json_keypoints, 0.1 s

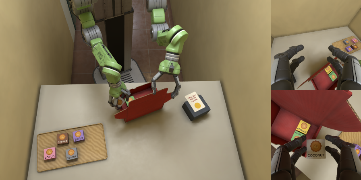R 490 -176 155, 30 4 -95, 47 -88 11, 51, tips 18 -33 146, 18 34 147, -18 35 147, -18 -35 147. L 612 -12 389, 63 -44 -64, -57 -82 0, 68, tips 18 42 147, 18 -42 147, -18 -42 147, -18 42 147. Base. Camera 934 -337 1288, -38 21 -90, 39 92 5
{"right": {"points": [454.0, -181.4, 269.0, 473.6, -145.0, 150.8, 507.1, -207.3, 158.6], "thumb": [18.4, -33.4, 146.4], "index": [18.4, 33.8, 146.6], "middle": [-18.4, 34.9, 147.0], "ring": [-18.4, -35.2, 146.9]}, "left": {"points": [536.8, 40.9, 465.7, 586.9, -47.9, 388.7, 637.2, 24.1, 388.5], "thumb": [18.4, 42.1, 146.9], "index": [18.4, -41.7, 146.8], "middle": [-18.4, -41.7, 146.8], "ring": [-18.4, 41.8, 146.8]}, "base": [0.0, 0.0, 0.000]}

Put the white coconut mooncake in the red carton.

{"right": {"points": [445.6, -130.1, 276.2, 475.5, -94.5, 160.0, 497.9, -161.5, 166.9], "thumb": [18.4, -33.6, 146.4], "index": [18.4, 34.0, 146.1], "middle": [-18.4, 28.0, 145.0], "ring": [-18.4, -28.2, 145.9]}, "left": {"points": [536.8, 40.6, 465.7, 586.7, -48.4, 388.6, 637.4, 24.0, 388.5], "thumb": [18.4, 42.0, 146.9], "index": [18.4, -42.0, 146.9], "middle": [-18.4, -42.0, 146.9], "ring": [-18.4, 42.0, 146.9]}}
